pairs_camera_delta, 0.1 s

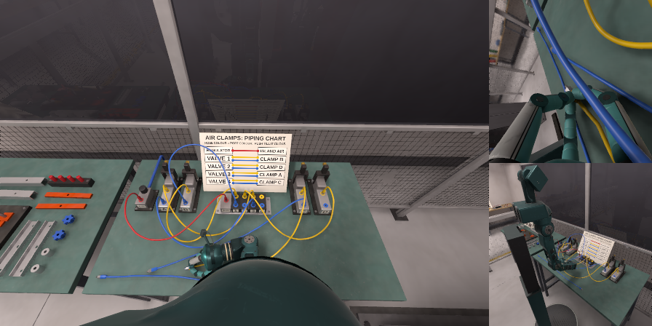R -203 398 751, -78 51 35, 58 40 71, 0, tips 0 -1 148, 10 6 150, -10 6 150. Base. Head 13 51. Camera 868, 0 -63 -78

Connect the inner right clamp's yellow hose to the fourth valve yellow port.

position x=+0 y=-3 z=-17 rotation rx=-0.1 ry=-0.1 rz=+0.1 grip=+33 thumb thumb_x=+0 thumb_y=+22 thumb_z=-18 index index_x=-34 index_y=-19 index_z=-31 middle middle_x=+33 middle_y=-18 middle_z=-30 | head pan=+0.1 tilt=+0.0
